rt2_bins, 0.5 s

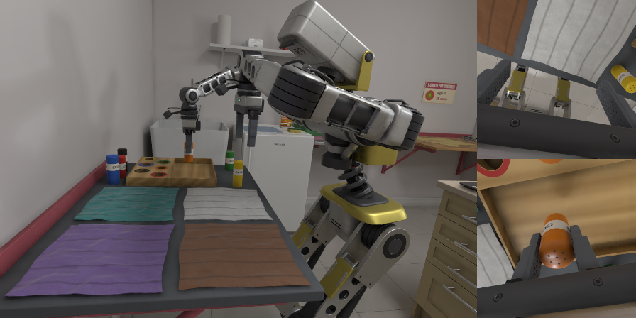R 468 -352 116, -1 0 -100, -6 -100 0, 35. L 341 -17 224, 0 0 -100, 0 -100 0, 110. Base. Camera 581 743 363, -27 -93 -25, -96 27 6

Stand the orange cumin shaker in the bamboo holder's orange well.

0 195 113 123 128 128 128 185 128 128 128 128 128 128 0 128 128 128
